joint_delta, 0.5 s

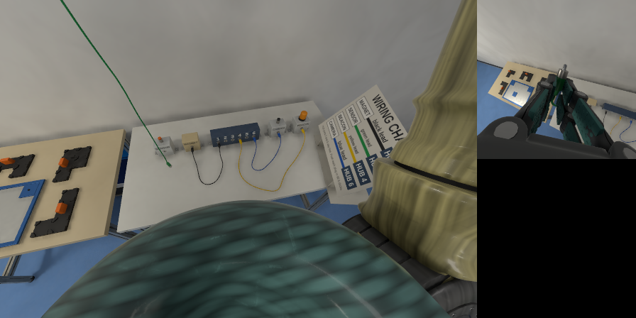R joints 144 18 89 89 -66 -71 -100, 616 186 905, 55 42 -72, 11 -89 -44, 12. Torso joints 823. Base. Head -14 57. Camera 118 -17 798, 53 -13 -84, -24 -97 0

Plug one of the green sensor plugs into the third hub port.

R495442520520514563591488 B500500500
